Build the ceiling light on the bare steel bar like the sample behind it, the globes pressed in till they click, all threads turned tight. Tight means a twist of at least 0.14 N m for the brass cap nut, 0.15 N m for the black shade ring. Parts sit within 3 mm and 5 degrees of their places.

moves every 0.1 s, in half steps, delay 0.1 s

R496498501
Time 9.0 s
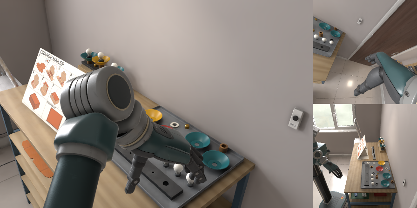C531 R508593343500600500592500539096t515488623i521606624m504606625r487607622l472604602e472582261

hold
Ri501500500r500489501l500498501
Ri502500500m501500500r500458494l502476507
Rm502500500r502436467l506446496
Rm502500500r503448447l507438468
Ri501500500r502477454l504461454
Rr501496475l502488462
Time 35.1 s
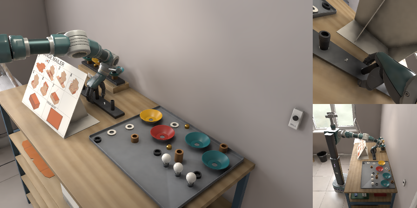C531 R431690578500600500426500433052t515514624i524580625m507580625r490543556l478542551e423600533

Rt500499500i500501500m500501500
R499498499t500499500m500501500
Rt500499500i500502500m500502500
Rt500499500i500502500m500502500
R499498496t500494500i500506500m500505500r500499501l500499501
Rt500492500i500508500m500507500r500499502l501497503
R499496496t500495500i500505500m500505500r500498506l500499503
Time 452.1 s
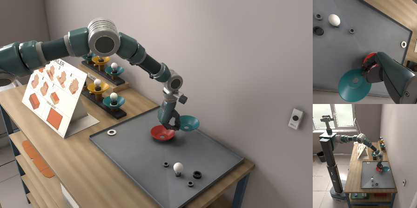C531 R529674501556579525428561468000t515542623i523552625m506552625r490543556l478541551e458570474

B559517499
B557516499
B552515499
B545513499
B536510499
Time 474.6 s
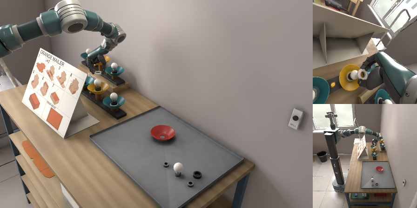C531 R431650581500600499401500514031t515516624i524561625m506563626r490542558l478541552e425567515

R422504575501532501500
R426512571501530501500
R432526562500526500500
R450546543501520499500
R469562526503512500500
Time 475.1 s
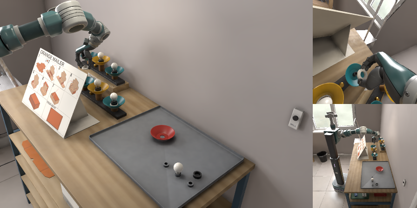C531 R410654602500600499409500541031t515516624i524561625m506563626r490542558l478541552e424571523

R486558509
R497540500500502500500
R500518497
hold
hold
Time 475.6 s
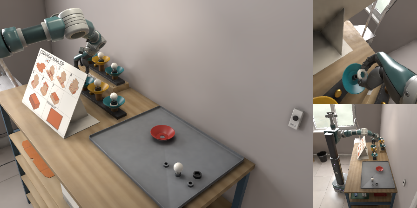C531 R408665604500600499411500545031t515516624i524561625m506563626r490542558l478541552e424577526

hold
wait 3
R500498494
hold
R500498494i500497499
hold
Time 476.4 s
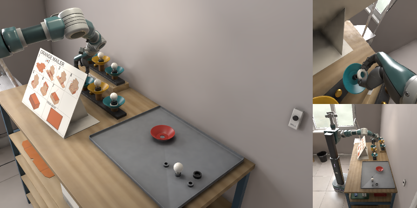C531 R408665604500600500411500545031t515516624i524561625m506563626r490542558l478541552e424576526

hold
R498506493509500503500
R500516489516500504500
R503526483523500505500
R504532482524500507500
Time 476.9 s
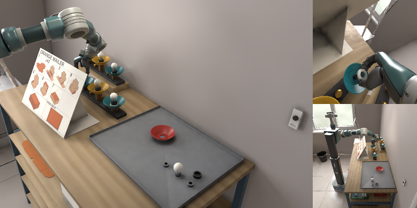C531 R408667603498600505411496545031t515516624i524561625m506563626r490542558l478541552e424576524

R503528489517500505500
R500522497507500501500
R497514503
R494508503
R496502504496500499500
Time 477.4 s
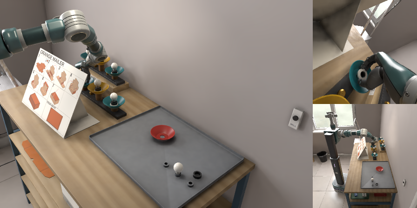C531 R409673602495598517411488544031t515516624i524561625m506563626r490542558l478541552e425578523

R497502506491500497500
R497502506483500495500
R496504504474500492500
R496506501479500493500
R499508499489500497500
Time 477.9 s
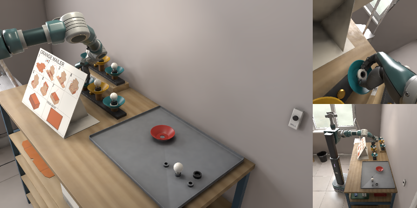C531 R408675603500600503411498545031t515516624i524561625m506563626r490542558l478541552e424582527

R500506497
hold
hold
hold
R497502497
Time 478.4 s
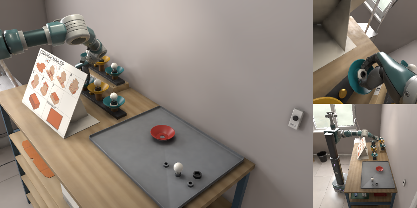C531 R408676603500600500411500545031t515516624i524561625m506563626r490542558l478541552e424583528

R497506497t500507499i499498499m500496498
R500506497t500502500i500499500m500499500
R503502494t500499500i500501500m500501500
R504498493t500499500i500501500m500501500
R506498494t500498500i500502500m500502500
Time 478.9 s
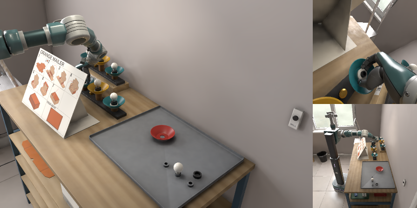C531 R408677603500600500411500545033t515515625i524562626m506564626r490542558l478541552e424584528

R506498494t500497500i500502500m500502500
R506498494t500494500i500507500m500506500r500500501l500500501
Rt500493500i500514499m500512499r500500502l500500503
Ri499514499m500512499r501497504
Ri499507500m500511499r500499506l500500503
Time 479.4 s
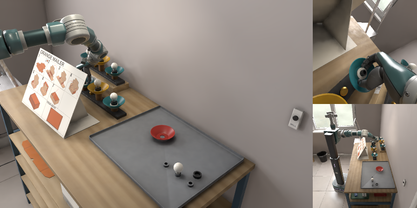C531 R410677603500600500411500545043t515516624i524574625m507572625r490542559l478541554e424583528

Rt500491500i499500500m499509499l501498504
hold
R499500496t500499500i500501500m500505501r500500503l501499503
R499490496t500508500i500497500m500499501r500500501
R500472494t501520497i499492499m500492500r500500498l500500498
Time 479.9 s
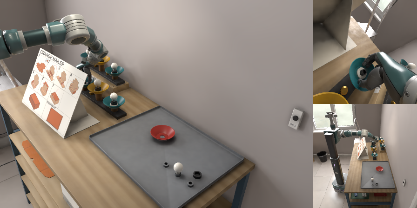C531 R410676602500600500411500545047t515516624i523577625m506579624r490540565l479539559e424582527

R504440490500494500500t503532491i499485497m500484496
R514418477500486500500t500495501i500502501m500500501r500500501l500500501e504464476
R533414457501472499500t499484503i501507501r500500502l500500502e505466472
R551424438500458500500
R564440428500450500500r500500501
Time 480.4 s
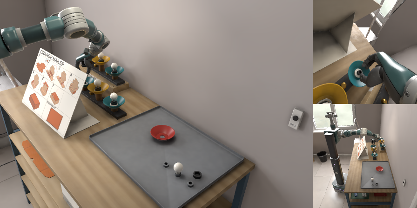C531 R415660596501600500405501531037t515523624i523574625m506575625r490540566l478539559e425572521

R567456422500446500500
R568474418499444501500
R568488418499442501500l501500500
R569496420500442500500
R569498420500444500500
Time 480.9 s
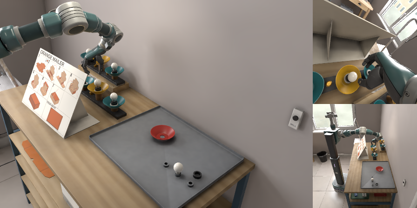C531 R431652578500600500401500487043t515518624i524576625m506576625r490540566l478539559e425569518

R568500418499444499500
R568504418499442499500
R569506417500442500500
R571508418500444500500
R569510420499444499500
